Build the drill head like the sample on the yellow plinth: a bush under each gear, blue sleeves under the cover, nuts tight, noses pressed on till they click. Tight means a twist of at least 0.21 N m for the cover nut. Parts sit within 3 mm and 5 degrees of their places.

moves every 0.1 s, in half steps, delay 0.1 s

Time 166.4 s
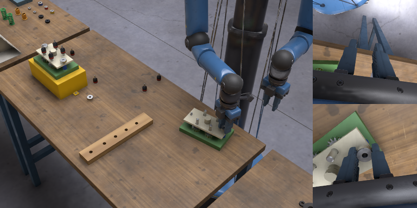C543 R571788522500600500543500410026e546736598 L618777543500600500572500431031e661731608

R500500500500608500500
R500500500500610500500
R500500500500610500500
R500500500500610500500
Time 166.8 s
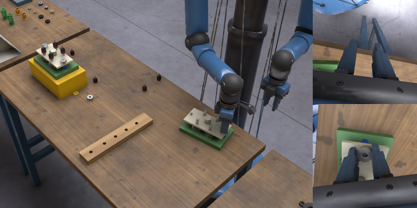C543 R571788522500600500463500407026e546736598 L618777543500600500572500431031e661731608

R500500500500604500510
R500500500500572500507
R500500500500538500500
R500500500500516500500
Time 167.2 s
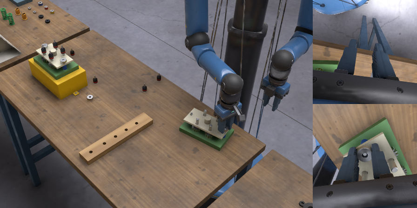C543 R571788522500600500415500448027e546736598 L618777543500600500572500431031e661731608

hold
hold
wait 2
R500500500500454500500
R500500500500408500500
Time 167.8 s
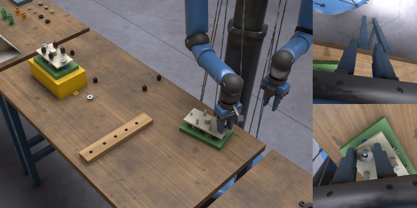C543 R571788522500600500413500451033e546736597 L618777543500600500572500431031e661731608

R500500500500392500500
R500500500500392500500
R500500502500390500500
R500498502500390500500
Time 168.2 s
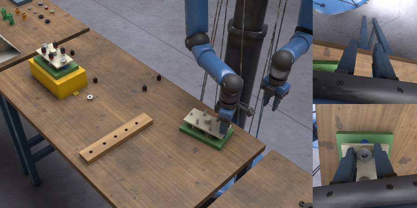C543 R571788522500600500470500405033e546736598 L618777543500600500572500431031e661731608

R500498500500392500500
R500500500500392500500
R500500500500390500500
R500500500500390500500
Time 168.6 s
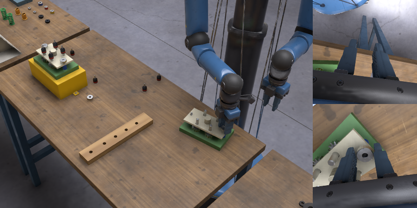C543 R571788522500600500550500413033e546736598 L618777543500600500572500431031e661731608

R500500500500392500500
R500500500500392500500
R500500500500392500500
R500500500500392500500
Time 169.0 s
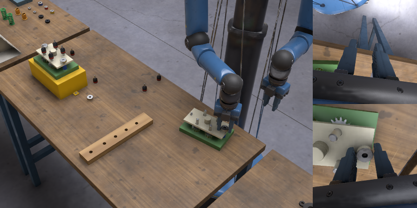C543 R571788522500600500598500479033e546736598 L618777543500600500572500431031e661731608

R500498500500390500500
R500498500500390500500
R500500500500392500500
R500500500500392500500
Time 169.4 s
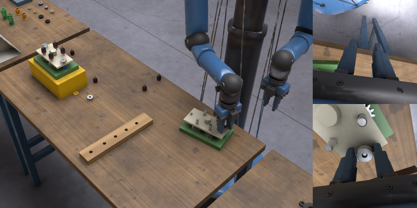C543 R571788522501600500582500558033e546736598 L618777543500600500572500431031e661731608

R500500500500390500500
R500500500500390500500
R500500500498392500500
R500498500498392500500
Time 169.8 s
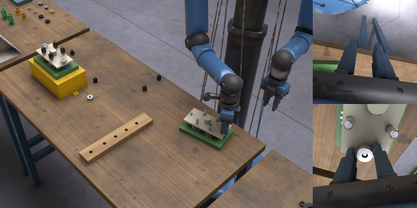C543 R571788522500600501512499599033e546735597 L618777543500600500572500431031e661731608

R500498502500392500500
R500500500500390500500
R500500500500390500500
R500500500500392500500
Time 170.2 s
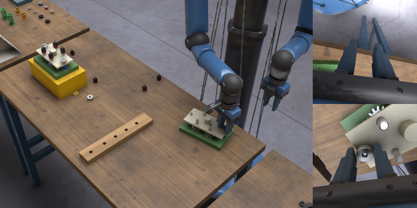C543 R571788522500600500435500576033e546735597 L618777543500600500572500431031e661731608

R500500500498392500500
R500500500498396500467
R500500502500426500500
R500498500500462500500
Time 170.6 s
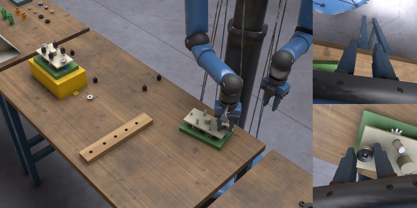C543 R571788522500600500400500505033e546736598 L618777543500600500572500431031e661731608

R500498500500486500500
R500500500500496500500
hold
hold
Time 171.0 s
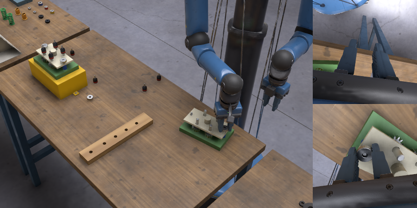C543 R571788522500600500401500488026e546736598 L618777543500600500572500431031e661731608

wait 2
R500500500500546500500
R500500500500592500500
R500500500500608500500
R500500500500608500500
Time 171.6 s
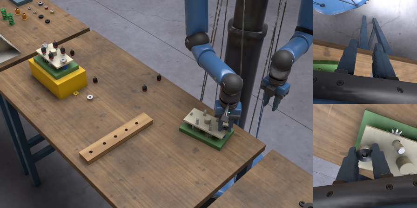C543 R571788522500600500405500531026e546736598 L618777543500600500572500431031e661731608

R500500500500608500500
R500500500500610500500
R500500500500610500500
R500500500500610500500
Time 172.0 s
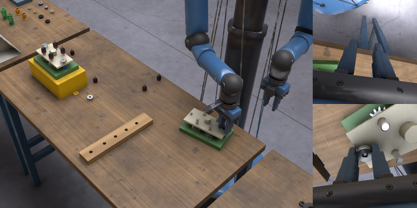C543 R571788522500600500450500587026e546736598 L618777543500600500572500431031e661731608

R500500500500610500500
R500500500500608500500
R500500500500608500500
R500500500500610500500
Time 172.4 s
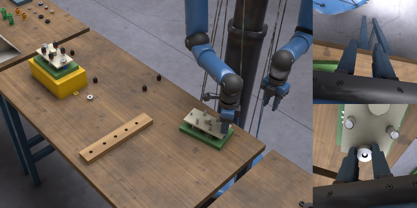C543 R571788522500600500530500595026e546736598 L618777543500600500572500431031e661731608

R500500500500610500500
R500500500500608500500
R500500500500608500500
R500500500500610500500
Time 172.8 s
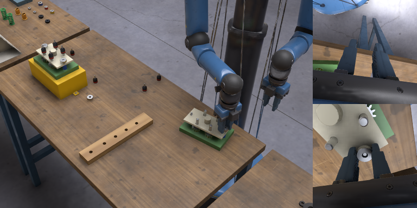C543 R571788522500600500591500542026e546736598 L618777543500600500572500431031e661731608

R500500500500610500500
R500500500500610500500
R500500500500610500500
R500500500500608500500
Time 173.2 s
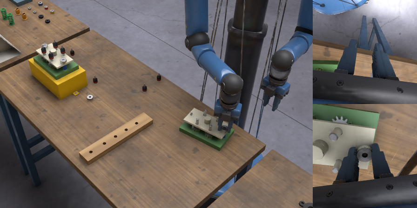C543 R571788522500600500592500461026e546736598 L618777543500600500572500431031e661731608

R500500500500608500500
R500500500500610500500
R500500500500610500500
R500500500500608500500
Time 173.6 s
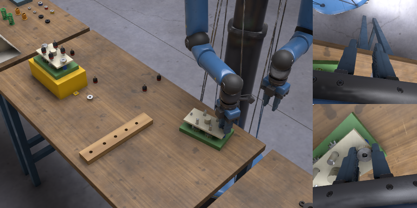C543 R571788522500600500534500406026e546736598 L618777543500600500572500431031e661731608

R500500500500608500500
R500500500500610500500
R500500500500610500500
R500500500500604500510
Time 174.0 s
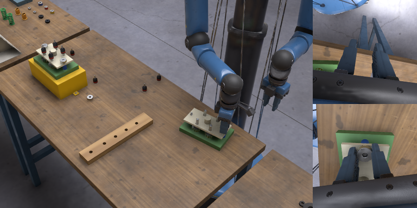C543 R571788522500600500453500412026e546736598 L618777543500600500572500431031e661731608

R500500500500572500506
R500500500500538500500
R500500500500516500500
hold
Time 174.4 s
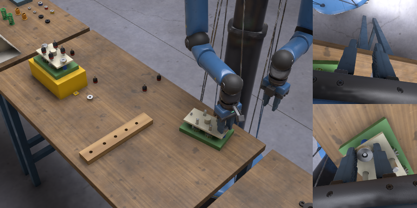C543 R571788522500600500414500450032e546736598 L618777543500600500572500431031e661731608

hold
hold
hold
R500500500500454500500
R500500500500408500500
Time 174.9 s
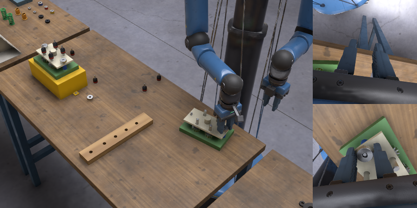C543 R571788522500600500415500447032e546736598 L618777543500600500572500431031e661731608

R500500500500394500500
R500500500500394500500
R500498500500392500500
R500498500500392500500
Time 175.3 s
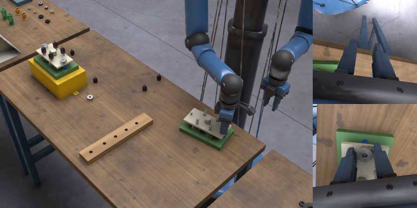C543 R571789522500600500479500402032e546736598 L618777543500600500572500431031e661731608

R500500500500394500500
R500500500500394500500
R500500502500392500500
R500500502500392500500
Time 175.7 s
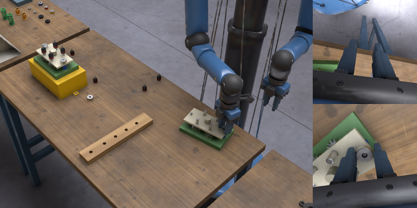C543 R571788522500600500556500417032e546736598 L618777543500600500572500431031e661731608

R500500500500392500500
R500498500500392500500
R500498500500392500500
R500500500500394500500
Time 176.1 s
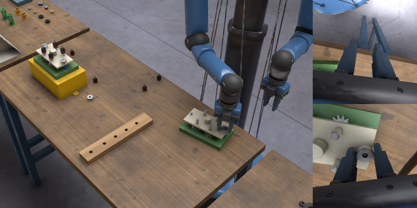C543 R571788522500600500599500485032e546736598 L618777543500600500572500431031e661731608

R500500500500394500500
R500500500500392500500
R500500500500392500500
R500500500500392500500
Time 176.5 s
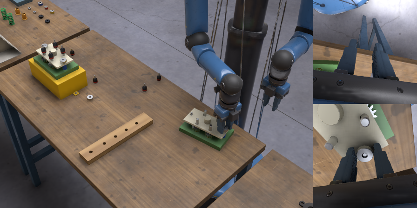C543 R571788522500600500578500562032e546736598 L618777543500600500572500431031e661731608

R500500500500392500500
R500500500500400500467
R500498500500430500500
R500498500500462500500
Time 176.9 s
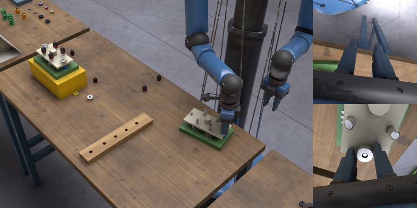C543 R571789522500600500514500599032e546736597 L618777543500600500572500431031e661731608

R500500500500484500500
hold
hold
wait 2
R500500500500544500500
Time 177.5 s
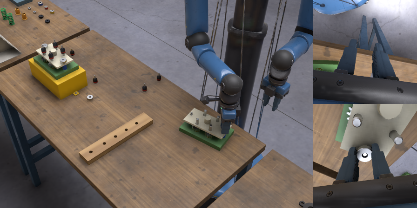C543 R571788522500600500502500600026e546735597 L618777543500600500572500431031e661731608

R500500500500590500500
R500500500500606500500
R500500500500606500500
R500500500500606500500
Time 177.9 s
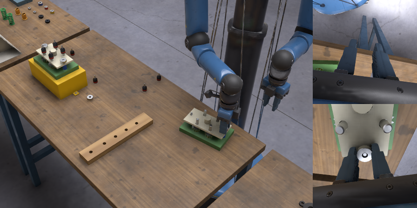C543 R571788522500600500553500585026e546736598 L618777543500600500572500431031e661731608

R500500500500606500500
R500500500500606500500
R500500500500606500500
R500500500500606500500
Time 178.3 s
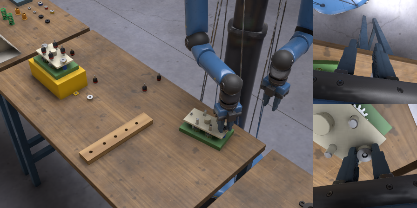C543 R571788522500600500598500520026e546736598 L618777543500600500572500431031e661731608

R500500500502608500500
R500500500502608500500
R500500500500606500500
R500500500500606500500
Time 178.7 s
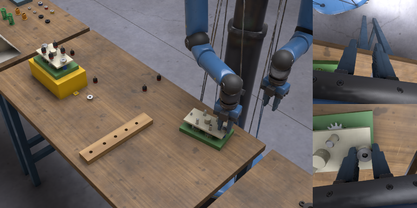C543 R571789522500600500582500442026e546736598 L618777543500600500572500431031e661731608

R500500500500606500500
R500500500500606500500
R500500500500608500500
R500500500500606500500
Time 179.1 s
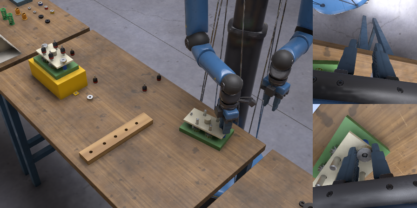C543 R571789522500600500505500400026e546736598 L618777543500600500572500431031e661731608

R500500500500602500500
R500500500500586500500
R500500500500564500500
R500500500500540500500
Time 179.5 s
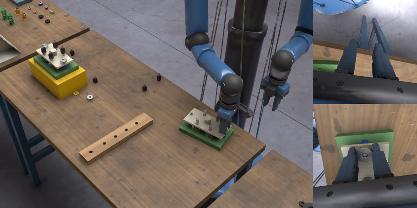C543 R571789522500600500445500416027e546736598 L618777543500600500572500431031e661731608

R500500500500522500500
R500500500500510500500
hold
hold
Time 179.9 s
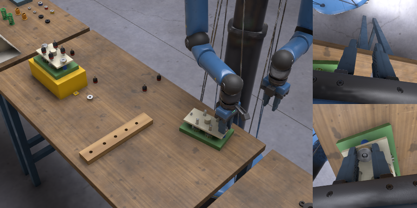C543 R571789522500600500430500428026e546736598 L618777543500600500572500431031e661731608

R500500500500502500510
R500500500500502500509
hold
hold
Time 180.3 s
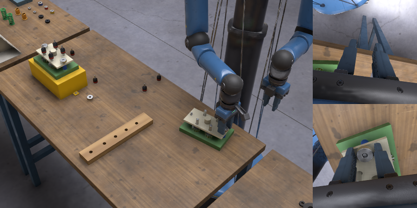C543 R571789522500600500430500429036e546736598 L618777543500600500572500431031e661731608

R498486502
R496462504
R485448506500494500509
R468446515500488500500
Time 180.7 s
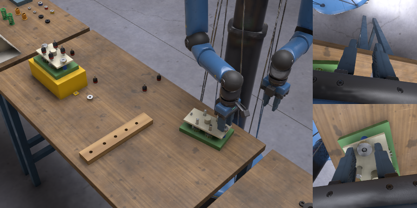C543 R570783522500600500430500429035e546736598 L618777543500600500572500431031e661731608

R445462524500480500500
R422486534500470500500
R405504542502464500500
R400512545500464500500
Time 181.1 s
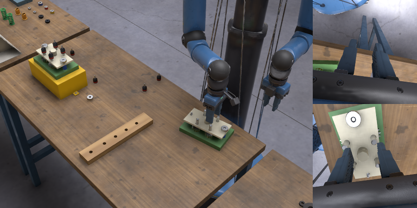C543 R556777528500600500444500417044e543737603 L618777542500600500572500431031e661731608

R400514545500462502500
R399512543500462502500
R399512543500462502500
R399514543500462502500
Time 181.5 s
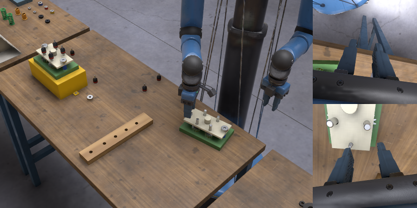C543 R531780539501600500473500404044e541737617 L618777543500600500572500431031e661731608

R399514543500462502500
R399512543502462502500
R399512543502462502500
R397514543500462502500
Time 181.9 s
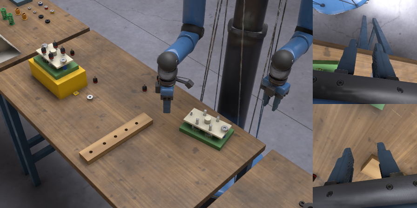C543 R512782548501600500499500400044e543737620 L618777543500600500572500431031e661731608

R397514543500464502500
R397512543500464502500
R397512543500462502500
R397512543502462502500
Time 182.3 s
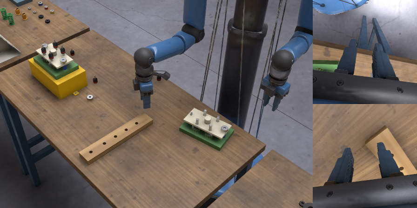C543 R487785559501600499530499405044e542737616 L618777543500600500572500431031e661731608

R397512543502462502500
R397512543500462502500
R396514545500462502500
R394512545502462502500
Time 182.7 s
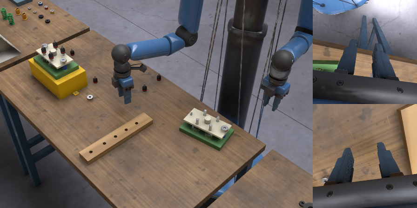C543 R467788567501600499553499415044e535737611 L618777543500600500572500431031e661731608

R395512543502462502500
R397512543500462502500
R399512543500464502500
R403514542502464502500
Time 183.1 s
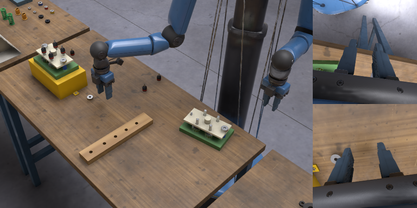C543 R445791577501600499575499434044e521735606 L618777543500600500572500431031e661731608

R420518533502470502500
R447520522500482502500
R473516511500490502500
R490508503
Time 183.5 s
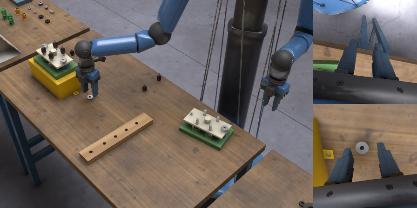C543 R430795583501600499586499449044e507731605 L618777543500600500572500431031e661731608

hold
hold
hold
hold
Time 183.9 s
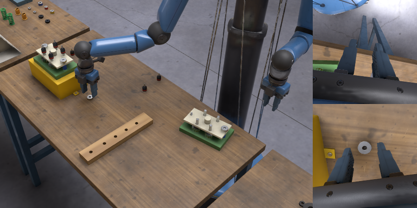C543 R430796583500600500587500450044e506730605 L618777543500600500572500431031e661731608

hold
R498500498
R498498498
hold
hold
